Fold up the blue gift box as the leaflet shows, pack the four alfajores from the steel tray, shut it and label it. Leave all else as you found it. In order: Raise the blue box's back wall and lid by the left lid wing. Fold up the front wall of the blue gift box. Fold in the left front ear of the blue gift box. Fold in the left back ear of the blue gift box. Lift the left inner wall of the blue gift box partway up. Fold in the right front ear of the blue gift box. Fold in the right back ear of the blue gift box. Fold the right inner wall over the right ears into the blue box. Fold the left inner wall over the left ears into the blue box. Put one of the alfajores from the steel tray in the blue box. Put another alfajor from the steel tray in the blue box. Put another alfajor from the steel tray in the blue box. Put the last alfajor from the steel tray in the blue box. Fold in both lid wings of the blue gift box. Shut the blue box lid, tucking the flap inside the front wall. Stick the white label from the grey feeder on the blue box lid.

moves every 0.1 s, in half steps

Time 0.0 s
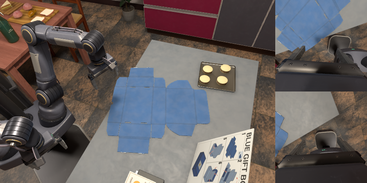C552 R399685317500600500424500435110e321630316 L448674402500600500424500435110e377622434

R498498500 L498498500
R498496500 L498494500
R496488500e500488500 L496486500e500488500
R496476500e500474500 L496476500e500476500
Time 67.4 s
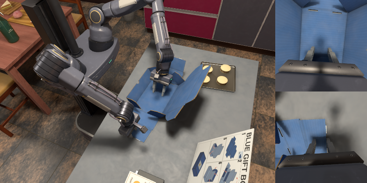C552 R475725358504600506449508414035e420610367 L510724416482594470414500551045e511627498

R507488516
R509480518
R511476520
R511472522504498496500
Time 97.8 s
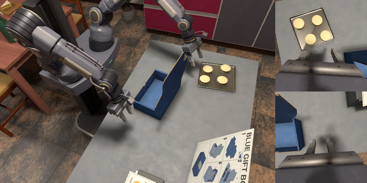C552 R473693362521597487448500415035e404584387 L570701448533589468432499426070e495600501

R498500500 L595508440490506490500
L595510440490506490500
L595514440492506492500
L582526445492504492500
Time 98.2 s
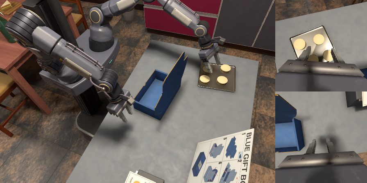C552 R473693362521597487448500415035e404584387 L591704436537585462429499430070e506618495

L570536453492504492500
L547532468
L525522481498502496500
L506510490
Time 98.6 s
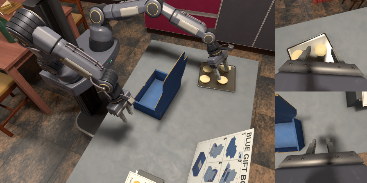C552 R473693362521597487448500415035e404584387 L600711430539582459428500431070e511636490

L498502496498500498500
hold
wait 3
L498498502
R496500500
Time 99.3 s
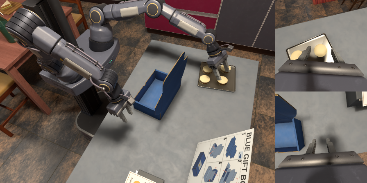C552 R473693362521597487448500415035e404584387 L600711430540582458428500431070e511636490

hold
hold
hold
L498518504502500500497
L498536504504500502496
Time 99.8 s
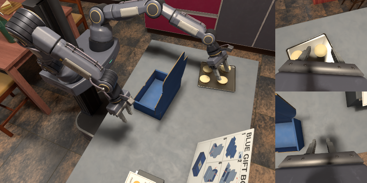C552 R472694362521597487448500415035e404584387 L600712430540582459428500431070e512637489

R500498502 L496546504504500504500
L498542504
L498528502
L496512502500500500497
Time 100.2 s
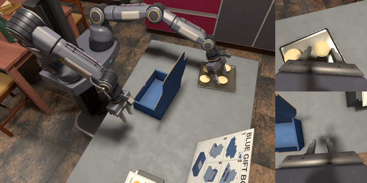C552 R473693362521597487448500415035e404584387 L600721430538584460428500431066e512645488

L498502502
L498500502500500500497
hold
L498498502500500500497
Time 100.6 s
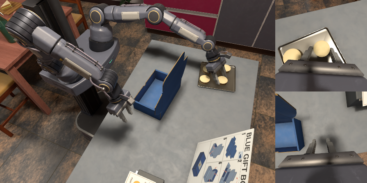C552 R473693362521597487448500415035e404584387 L600722430538584460428500431060e512645488

hold
L498498502500500500497
hold
L496498500500500500497
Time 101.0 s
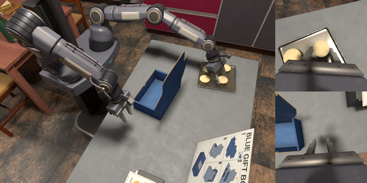C552 R473693362521597487448500415035e404584387 L600722430538584460428500431055e512645488

hold
hold
L496476504
L492454506
